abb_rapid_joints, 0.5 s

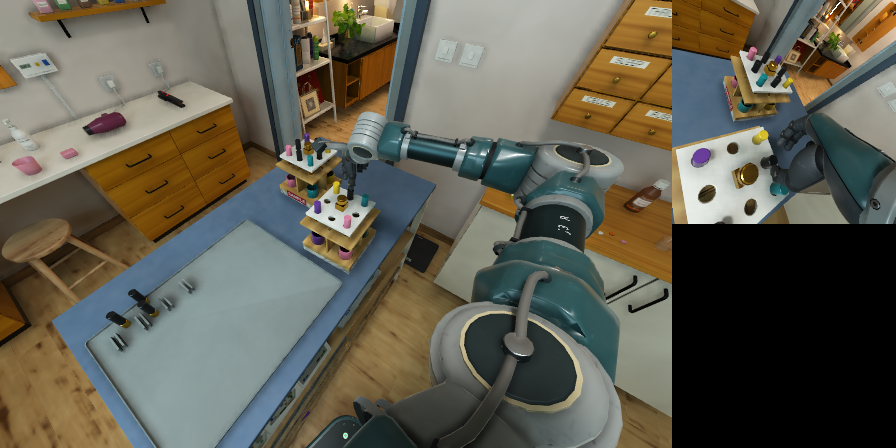R joints 72 81 -76 103 53 -66 63, 565 -448 248, -2 -1 -100, 84 -54 -1, 30, tips 15 24 124, 24 69 125, 7 70 125, -10 41 65, -22 39 58. Torso joints 854. Base. Head -39 48. Camera 157 -56 713, 50 -42 -76, -63 -78 2
MoveAbsJ [71.8,81.0,-76.4,103.1,53.0,-66.3,63.0], vmax, fine, tool0;
g_MoveTo 30.3;
Set_thumb [15.2,24.4,124.0];
Set_index [23.8,69.4,125.0];
Set_middle [6.5,70.0,124.9];
Set_ring [-9.9,40.5,65.0];
Set_little [-21.7,39.4,57.5];
Set_torso [854.4];
Set_base [0.0,0.0,0.0];
Set_head [-39.1,47.9];

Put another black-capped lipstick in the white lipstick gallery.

MoveAbsJ [73.3,81.3,-75.1,103.5,54.5,-68.6,61.4], vmax, fine, tool0;
g_MoveTo 30.6;
Set_thumb [14.5,24.5,124.0];
Set_index [24.0,68.9,125.1];
Set_middle [6.6,69.9,124.9];
Set_ring [-9.9,40.6,65.7];
Set_little [-21.7,39.4,59.1];
Set_base [0.0,-0.1,0.0];
